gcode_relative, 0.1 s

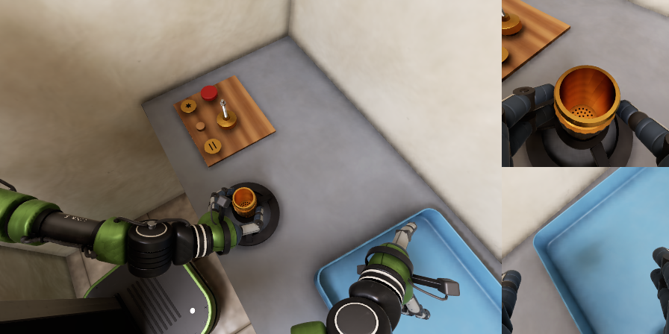R 655 -432 972, 57 -36 -74, -69 -69 -21, 126, tips 0 -75 146, 12 74 147, -12 74 147. L 514 -112 909, 73 26 -63, 34 -94 0, 59, tips 0 39 146, 12 -37 146, -12 -38 146. Base. Camera 428 -285 1522, 24 34 -91, 75 -66 -5

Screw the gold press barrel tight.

T2 G91 G1 X0.0 Y0.0 Z0.0 A0.0 B0.0 C0.0 S52.7
T2 M100 (thumb) 0.0 -5.0 0.0
T2 M100 (index) 0.0 5.3 0.0
T2 M100 (middle) 0.0 4.8 0.1
